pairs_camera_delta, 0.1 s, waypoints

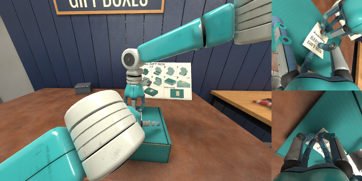R -6 87 401, 0 93 38, -8 38 -92, 15, tips 0 -13 123, 13 0 122, 0 15 124, -13 0 123. L -20 107 311, 7 29 95, 5 -96 29, 16, tips 0 13 123, 94 0 110, 0 -17 125, -94 0 111. Base. Head 0 22. Camera 331, 0 -93 -37

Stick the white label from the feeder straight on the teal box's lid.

R: position x=+1 y=+2 z=+1 rotation rx=+0.2 ry=+0.8 rz=+0.3 grip=+1 thumb thumb_x=+0 thumb_y=+1 thumb_z=-1 index index_x=+0 index_y=+0 index_z=+1 middle middle_x=+0 middle_y=+1 middle_z=+0 ring ring_x=+0 ring_y=+0 ring_z=+0 | L: position x=-5 y=-1 z=-11 rotation rx=-0.1 ry=+0.0 rz=+0.0 grip=-3 thumb thumb_x=+0 thumb_y=+0 thumb_z=+0 index index_x=+2 index_y=+0 index_z=-2 middle middle_x=+0 middle_y=+3 middle_z=-2 ring ring_x=-3 ring_y=+0 ring_z=-3 | base forward=-1 left=+0 turn_left=-0.1
